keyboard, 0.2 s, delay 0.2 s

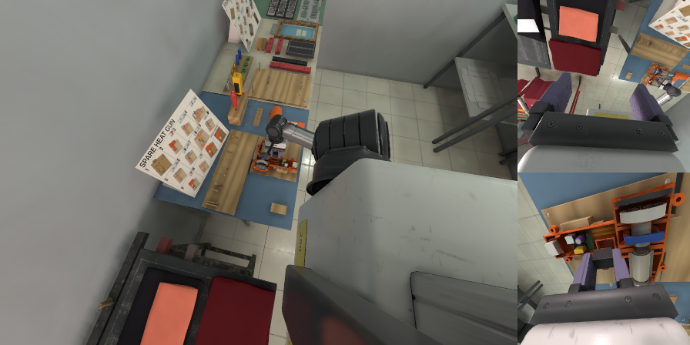R 86 762 402, 7 98 -19, -96 12 25, 29. L -310 190 -121, 0 100 0, 17 0 98, 94. Base. Head -80 69. Camera 1711, 0 93 36, 100 0 0

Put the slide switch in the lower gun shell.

R> f3 x29
